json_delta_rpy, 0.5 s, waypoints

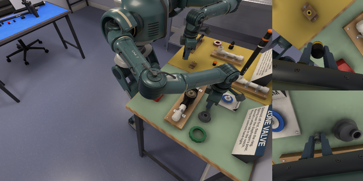R 509 -108 24, 1 0 -100, 10 -99 0, 18. L 276 50 112, 0 0 -100, 59 -81 0, 29. Base. Camera 522 -623 638, -44 45 -77, 76 65 -6

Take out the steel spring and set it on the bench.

{"right": {"position": {"x": -0.2, "y": -0.2, "z": -2.9}, "rotation": {"roll": -0.1, "pitch": -0.1, "yaw": -0.1}, "grip": 0.30}, "left": {"position": {"x": -0.2, "y": 0.1, "z": 0.4}, "grip": 0.00}}
